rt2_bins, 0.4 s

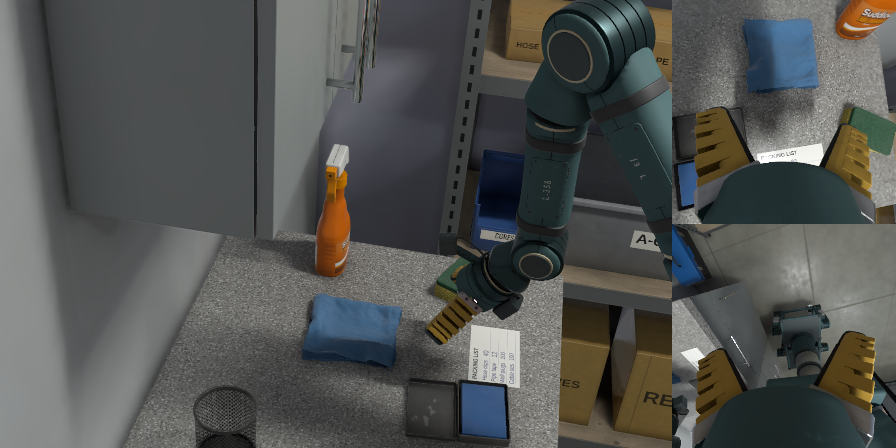R 458 75 248, 0 0 -100, 0 -100 0, 87. L 230 535 98, 9 59 -80, 100 -8 5, 85. Camera -905 384 1058, 78 22 -59, 31 -95 5

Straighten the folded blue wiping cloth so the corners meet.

0 128 128 128 128 128 128 1 175 88 159 112 118 124 7
